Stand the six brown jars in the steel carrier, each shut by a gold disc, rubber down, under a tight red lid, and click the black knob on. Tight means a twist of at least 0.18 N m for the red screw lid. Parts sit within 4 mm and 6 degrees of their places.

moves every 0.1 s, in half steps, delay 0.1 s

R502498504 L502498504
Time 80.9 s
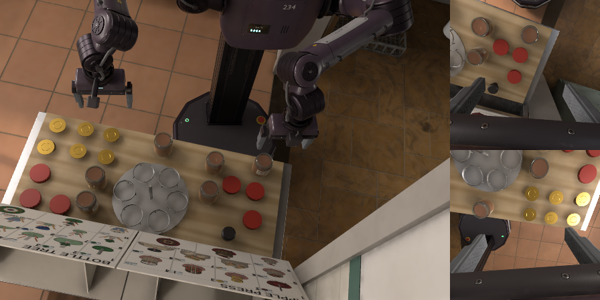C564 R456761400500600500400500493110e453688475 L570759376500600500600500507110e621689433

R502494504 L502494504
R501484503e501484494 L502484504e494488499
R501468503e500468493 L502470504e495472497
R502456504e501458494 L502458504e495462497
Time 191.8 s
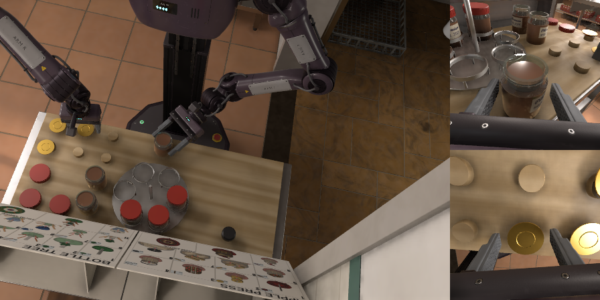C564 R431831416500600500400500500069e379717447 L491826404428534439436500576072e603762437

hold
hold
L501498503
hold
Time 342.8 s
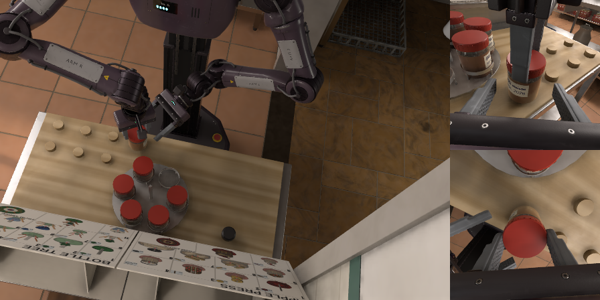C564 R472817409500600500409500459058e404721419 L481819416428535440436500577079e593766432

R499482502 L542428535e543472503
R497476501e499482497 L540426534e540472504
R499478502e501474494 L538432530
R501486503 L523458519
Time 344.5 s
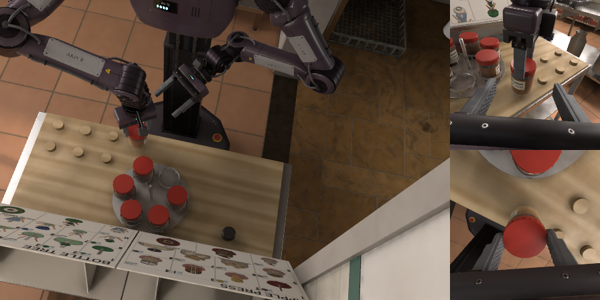C564 R474811408501600500409501458058e407715416 L492800425428534440436500577079e606758435

R565480453500484500500e565480467
R558484444498484499500
R551488437498486499500
R543492435498486499500
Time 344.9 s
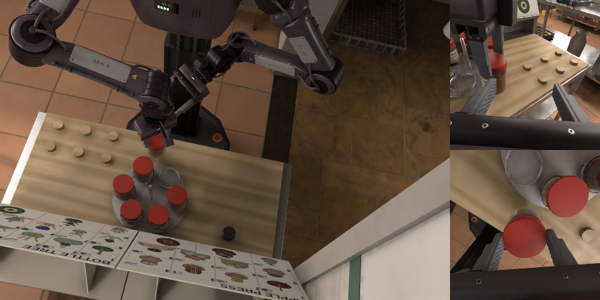C564 R489807398500600500415500447058e422710408 L493800425428534440436500577079e606759435

R537496433498486499500
R527500434498486499500
R515504438500488500500
R504502463500492500500
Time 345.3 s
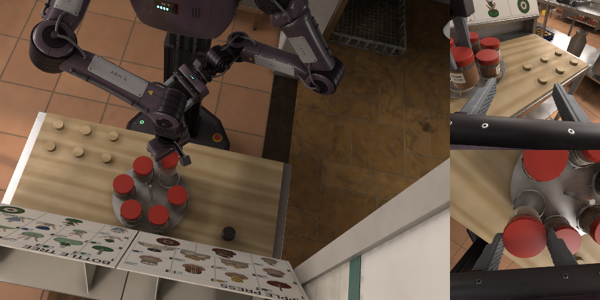C564 R498807383500600500421500438058e433710405 L492800425428534440436500577079e606759435

hold
hold
hold
hold
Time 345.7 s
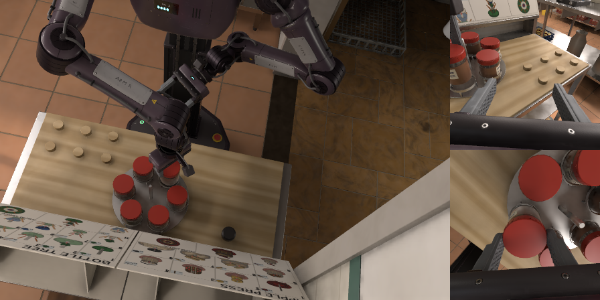C564 R498807378500600500423500436058e436710405 L492800425428534440436500577079e606759435

hold
hold
hold
R500506504
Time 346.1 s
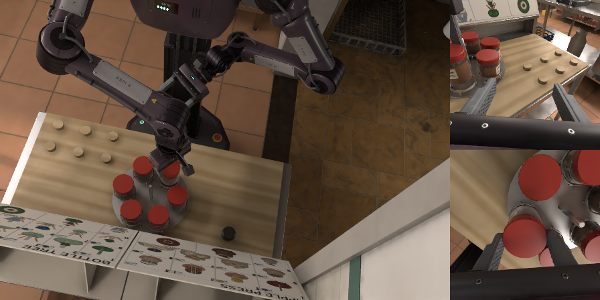C564 R498807378500600500423500436058e436710405 L492800425428534440436500577079e606759435

R499514506
R500518504e507506500
R499518502e507504500
R499520502
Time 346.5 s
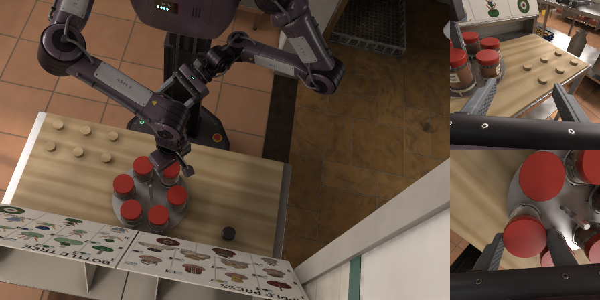C564 R499810378500600500423500436058e437711405 L492800425428534440436500577079e606758435

R499522502
R499520502
R499516502
R499506502
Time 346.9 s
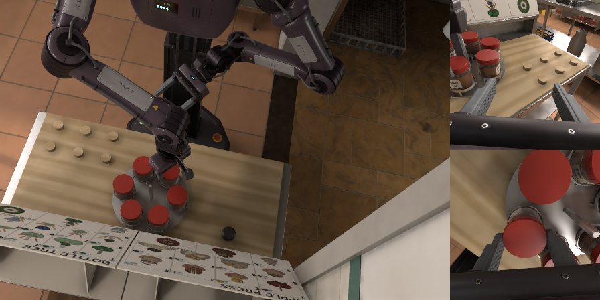C564 R499816378500600500423500436058e438714405 L492800425428534440436500577079e606758435

hold
hold
hold
R499502502500500500515
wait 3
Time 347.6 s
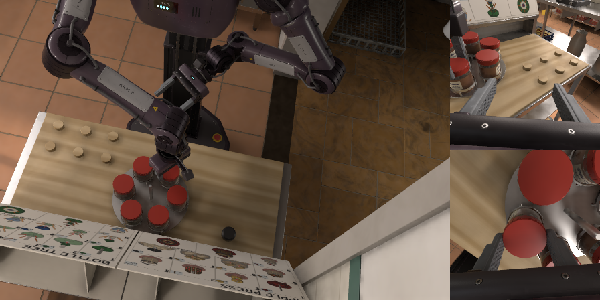C564 R499816378500600500423500436058e438714405 L492800425428534440436500577079e606758435

hold
hold
hold
hold
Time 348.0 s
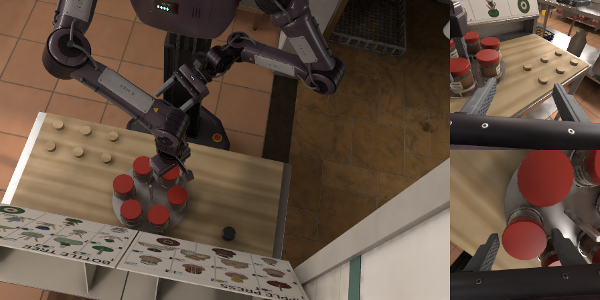C564 R499817378500600500423500436073e438715405 L492800425428534440436500577079e606758435

hold
hold
R498500503
R497498505
hold
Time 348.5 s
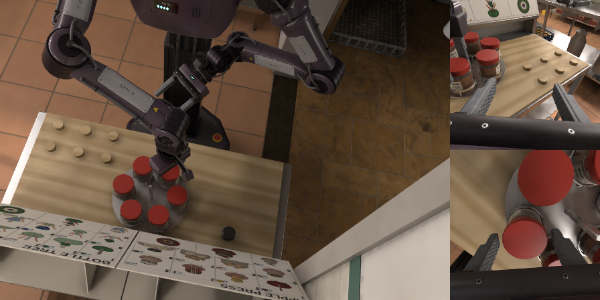C564 R499817378500600500423500436073e438715405 L492800425428534440436500577079e606758435

hold
hold
R497478501 L531502470504500493483
R493458503 L562504437510500487500
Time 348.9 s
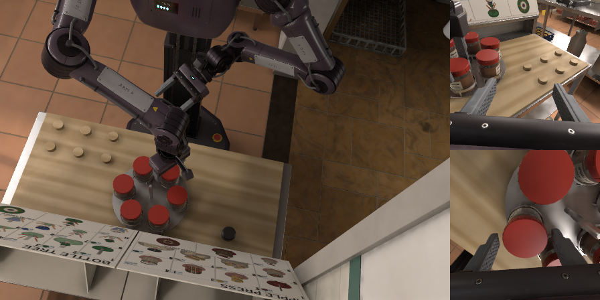C564 R498816378500600500423500436073e438715405 L493800425428535440436500577079e606758435

R478452510 L575502422511498486500
R461456518 L574502423511498486500
R440462524 L570502426512498484500
R429468531e430474518 L568502425512496484500
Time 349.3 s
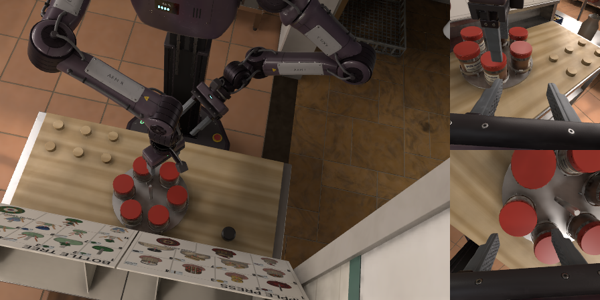C564 R493806380500600500423500436073e431709406 L510801407433548443435500576062e620738432

R424472531e429474524 L568504425514496485500
R427476530e431478528 L571504424514496485500
R427478530e435482533 L572504422512494484500
R427478530e435482537 L572506422514494485500
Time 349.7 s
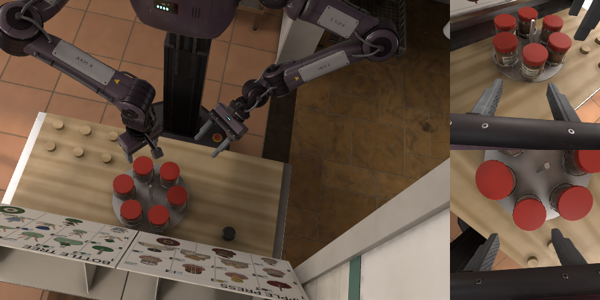C564 R476801386500600500423500436073e415704411 L525802390441560446433500574062e628719438

R426478532 L570506421514492485500
R424478531 L570504421515490483500
R424482531 L567504422518490483500
R425482529 L566504421518488483500
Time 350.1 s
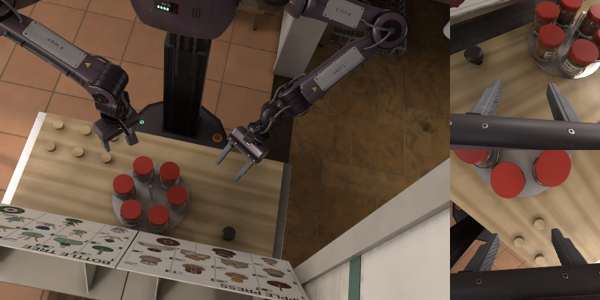C564 R460796393500600500423500436073e400701421 L542803372452572450428500569062e630712441

R424482531 L567506419518484483500
R426484532e447488563 L567506419521482482500
R433488529e457490558 L562508419524476480500
R440492524e466496552 L558508418529466480500
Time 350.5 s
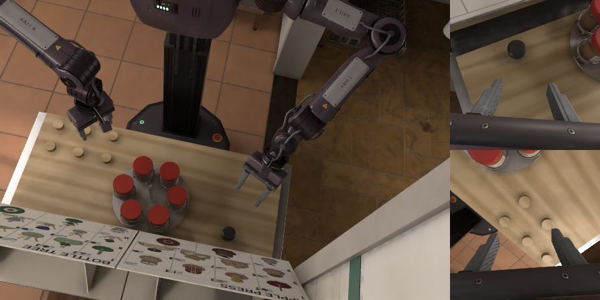C564 R444793399500600500423500436073e387699434 L557805354467584457420500560062e628713434

R464496516 L541508434532450482500e448514409
L522510453533434485500e435510403
L509510470525426490500e436512418
L501508484520420494500
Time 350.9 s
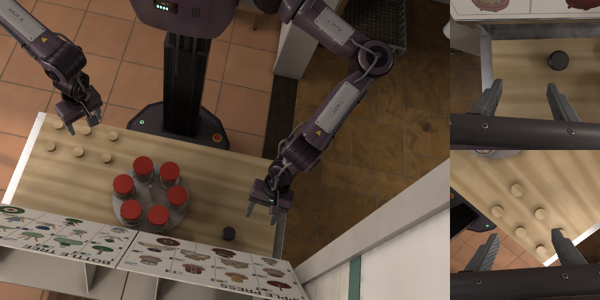C564 R438792401500600500423500436073e382698442 L564807340492595470402499522062e618716417

R500498504 L495508492515418498500
L490508496512418500500
L489508498511418502500
L488506497510418504500
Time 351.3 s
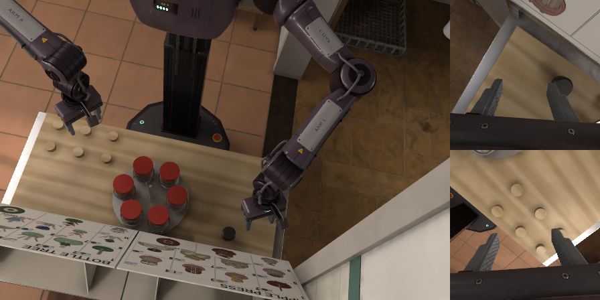C564 R438792401500600500423500436073e382698442 L563809338507598482408500461062e606719405

L487508499508418505500e448500463
L484508499506418506500e451486465
L485504498503418507500e458496474
L482504498503418507500e456498475
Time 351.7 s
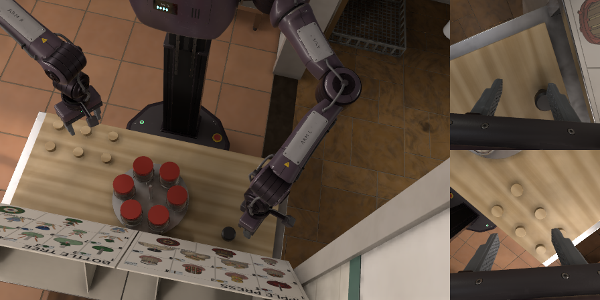C564 R438792401500600500423500436073e382698442 L560811337511599494448500415062e597720398

L478506501503416507500e459498479
L478504498500416507500e463498480
L477506500499418506500e471506487
L475506499499418506500
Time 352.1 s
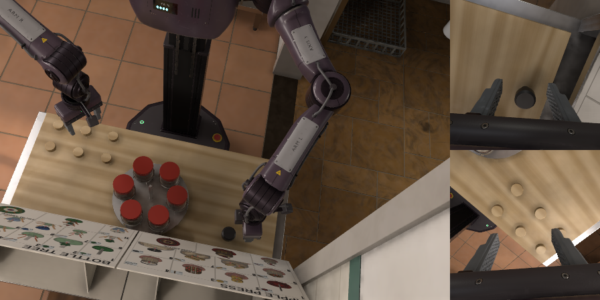C564 R438792401500600500423500436073e382698442 L556812336507600501509500400062e590719394

L474506500499418506500
L474506500497418505500
L472506499495418504500
L471508501495420504500
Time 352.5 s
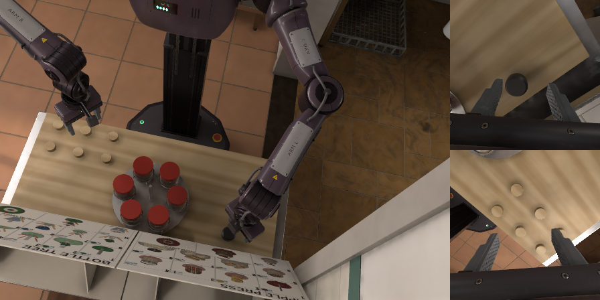C564 R438792401500600500423500436073e382698442 L550814335502600502565500424062e587723393

L474516500498428503500
L478520501498444503500
L487514502497468501500
hold
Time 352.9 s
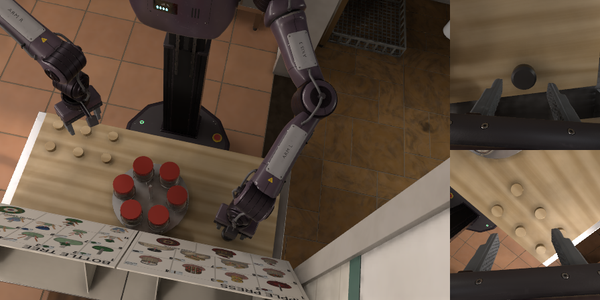C564 R438792401500600500423500436073e382698442 L544818334500600500593500463062e584728393

hold
hold
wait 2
R502500501 L502496501
hold
